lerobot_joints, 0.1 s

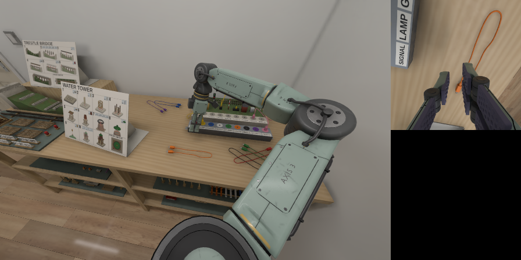R joints 45 110 -87 96 -56 88 125, 701 92 119, -16 17 -97, -95 -29 10, 18. Torso joints 617. Base. Camera 238 13 532, 72 11 -68, 15 -99 0
{"j1.pos": 44.7, "j2.pos": 110.3, "j3.pos": -87.2, "j4.pos": 95.8, "j5.pos": -56.3, "j6.pos": 88.4, "j7.pos": 125.4, "grip.pos": 15, "t1.pos": 617.4, "forward.pos": 0.0, "left.pos": 0.0, "turn_left.pos": 0.0}

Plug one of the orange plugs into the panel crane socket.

{"j1.pos": 46.4, "j2.pos": 108.8, "j3.pos": -87.2, "j4.pos": 104.0, "j5.pos": -54.1, "j6.pos": 77.6, "j7.pos": 141.0, "grip.pos": 15, "t1.pos": 617.4, "forward.pos": -0.1, "left.pos": -0.1, "turn_left.pos": 0.0}
